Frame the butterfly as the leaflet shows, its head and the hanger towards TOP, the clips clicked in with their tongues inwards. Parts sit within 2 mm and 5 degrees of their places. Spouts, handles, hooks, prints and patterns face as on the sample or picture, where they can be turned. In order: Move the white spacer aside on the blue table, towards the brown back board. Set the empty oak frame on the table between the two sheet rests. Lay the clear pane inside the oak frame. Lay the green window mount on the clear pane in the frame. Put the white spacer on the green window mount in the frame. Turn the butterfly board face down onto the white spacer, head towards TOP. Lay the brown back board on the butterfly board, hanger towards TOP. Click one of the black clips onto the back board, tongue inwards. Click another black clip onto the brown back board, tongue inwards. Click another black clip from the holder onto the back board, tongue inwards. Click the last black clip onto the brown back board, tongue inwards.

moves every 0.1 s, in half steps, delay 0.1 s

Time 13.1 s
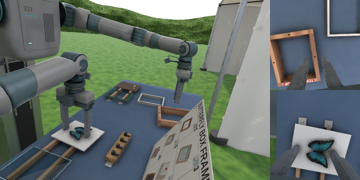C522 R454604381500600500594500465087e413544308 L564591446500600500512500599035e508519511

R494478502
R498454502
R498434502
R498432502
R498444502
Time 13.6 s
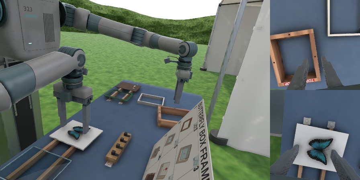C522 R453599382500600500595500468087e414542307 L564591446500600500513500599035e508519511

R498466500
hold
hold
hold
hold
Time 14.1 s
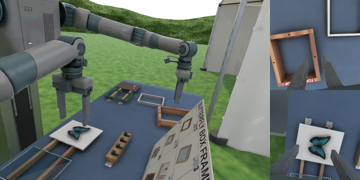C522 R452592382500600500595500468087e416538306 L564591446500600500512500599035e508519511

hold
R500498502
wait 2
R500498502 L498512502
L498528502500498500500
L498550500
L500562500
L498564500
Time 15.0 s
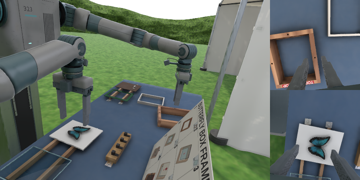C522 R453591382500600500595500468087e416538307 L564594446500600500512500599035e508521510

L498556502
L498546502
L498536502
L498524500
hold
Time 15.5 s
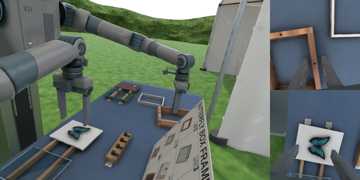C522 R453591382500600500595500468087e416538307 L564606446500600500512500599035e507527508

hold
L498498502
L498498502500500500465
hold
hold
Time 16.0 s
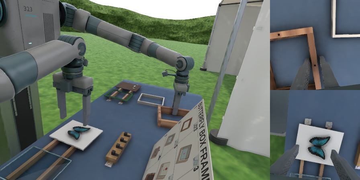C522 R453591382500600500595500468087e416538307 L564608446500600500512500599013e506528508

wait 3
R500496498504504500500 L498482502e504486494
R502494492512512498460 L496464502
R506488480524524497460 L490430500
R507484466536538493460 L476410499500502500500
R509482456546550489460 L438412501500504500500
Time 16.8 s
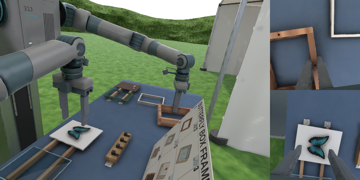C522 R453591381501600506593501463058e412538304 L564604446500600500512500599014e507526509

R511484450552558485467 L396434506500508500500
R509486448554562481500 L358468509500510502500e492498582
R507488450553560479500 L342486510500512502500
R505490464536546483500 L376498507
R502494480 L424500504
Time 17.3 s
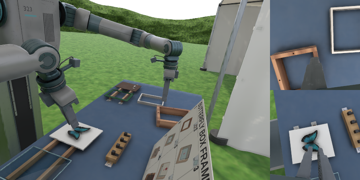C522 R455588371518591536573512433014e379534292 L544592446501600501517499599000e507522523

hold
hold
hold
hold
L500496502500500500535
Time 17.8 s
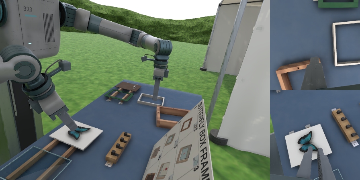C522 R456588369526587541565515426014e370531290 L535592446500600501519499598000e506523526

L512494502
L530492501500496500500
L562486497498494500500
L592480496498490500500
L612482495498490498500
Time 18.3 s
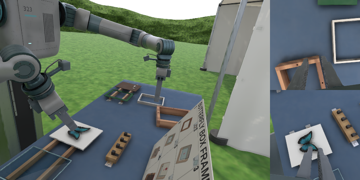C522 R456588369526587541566515426014e370531290 L541591446500600500517500599035e507522523

L616490497500490498500
L596502496
L570510500500496498500
L538510501
hold
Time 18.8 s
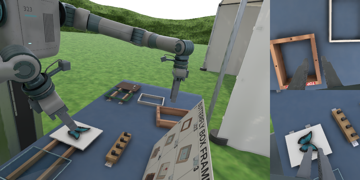C522 R456588369526587541566515426014e370531290 L560590445499600500512500599035e508520513

hold
hold
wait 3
L500500504
hold
hold
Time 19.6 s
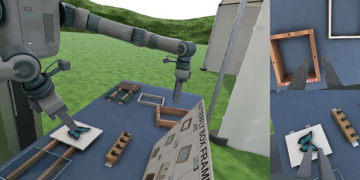C522 R456588369526587541566515426014e370531290 L562591445500600500511500599035e508520512

L498498502
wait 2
L498510502
L498526502
L498548502e496520488
L498562500
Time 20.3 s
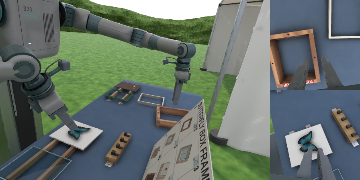C522 R456588369526587541566515426014e370531290 L562593445500600500511500599035e508521512

L500564500
L498558502
L498548502
L498536502
L498524502
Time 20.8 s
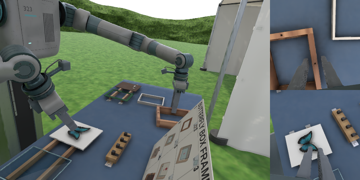C522 R456588369526587541566515426014e370531290 L562606445500600500511500599035e506527509

hold
hold
hold
L500498502500500500465
hold
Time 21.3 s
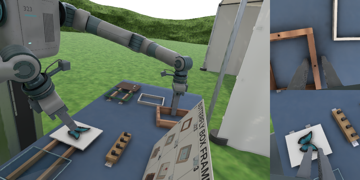C522 R456588369526587541566515426014e370531290 L562608445500600500511500599032e506528509

hold
hold
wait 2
R500498496504506500500 L496488502
R500496486510516500500 L492478502
R501494472520530498500 L476472501500502500500
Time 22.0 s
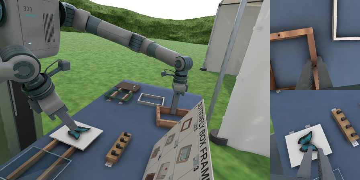C522 R456588368527587542564516425014e370531290 L562607445500600500511500599013e506528509

R501492458528544497500 L454472499498504500500
R501492452534552495500 L422480498498506500500e497502548
R501490452538554491500 L394488497498508500500e495504558
R497488458538552485500 L374496499498510502500e493508558
R495486466536548481500 L364498499498512502500
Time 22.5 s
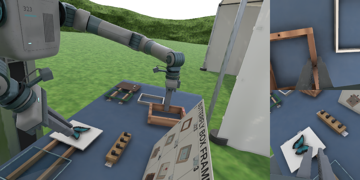C522 R457586359546574549537534414014e351522288 L547603445501600500515500599013e506528519

R493484472533542477500 L360498501500512502500
R491484478531536475500 L358498503500512502500
R488482482529532473500 L358500505500512502500
R486480486529530473500 L358500509498512504500
R484478488529528473500 L366500511498510502500e489516528
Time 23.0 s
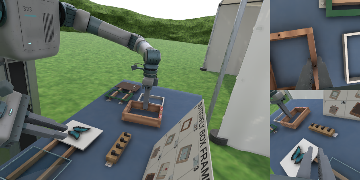C522 R455584354569554548522548415014e339510289 L519604445501600500524499597013e503531528

R484476490527526473500 L372500513500508502500e492514520
R480476488527526473500 L376500513500508502500e492516514
R478474483527528473500 L374500517500508502500e492518510
R470472483531530473500 L378500517500508502500e492520508
R464468483533530473500 L392500515e494518504
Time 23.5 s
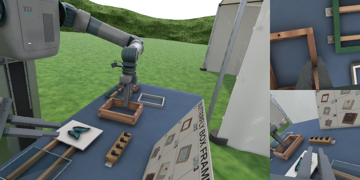C522 R451580351584533543517559421014e335507289 L496604447501600500529500596013e502534531

R456466485537532473500 L418504512500506502500
R446468483541534475500 L446510509
R436478484549536477500 L468516505
R428490486555540477500 L484518504
R420506490561544479500 L494514502
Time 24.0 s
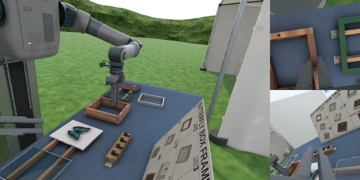C522 R440574347597505524511580440014e333509290 L482606449500600501532499595013e500538531

R412522494566550484500 L498508502
R408546498568556492500
R404572502570560500500 L498500502498500500500
R412588508566558510500
R424596510558552517500
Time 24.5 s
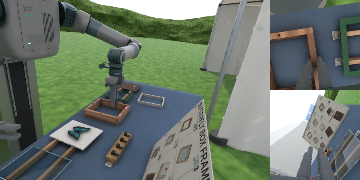C522 R424582346599496491502597476014e331526294 L482608449500600500532500595013e500538531

R442584511544540519500
R460564511530528517500 L500498502498500500518
R476540507518516510500 L500498502500500500500
hold
hold
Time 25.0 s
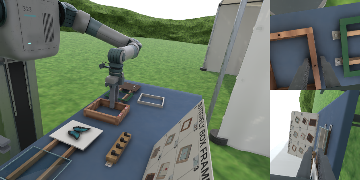C522 R414597348594512468489599504014e326544302 L482608449500600500532500595031e500538532

hold
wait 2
R502504502498500498500 L498486502
R504512500496500494500 L498472502
R512524498494500488500 L500444506
R518534496494500484500 L502422516500500500521
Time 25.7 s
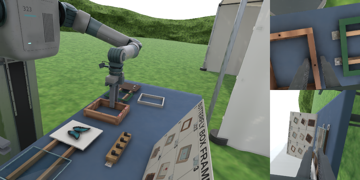C522 R414598348594510468490599503014e326546303 L482605449500600500532500595031e500537531

R522532497 L507418546
R524526495498500492500 L510428580
R526514493 L515448614
R532506491 L517466632
R534500489 L517486632e445460641
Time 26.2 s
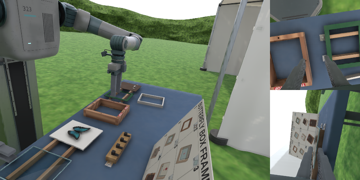C522 R419604346595503468497600501014e329552305 L484592462500600500532500595052e498527548

R536500489 L515500618500500500500
R526500493 L512510590
L509514562
L503510536
hold
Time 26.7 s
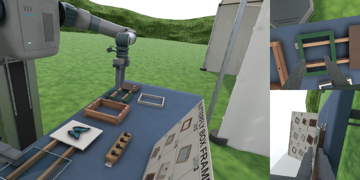C522 R424604345595503468497600501014e330552305 L487592481500600500532500595052e489523566

hold
R500498500500500500486
hold
hold
hold
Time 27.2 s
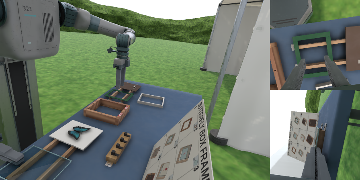C522 R425604345595503468497600501002e330552305 L487593483500600500532500595052e488523568

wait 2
R498484500
R500466504
R504442516
R511428538
R522438579502500500500e510542520
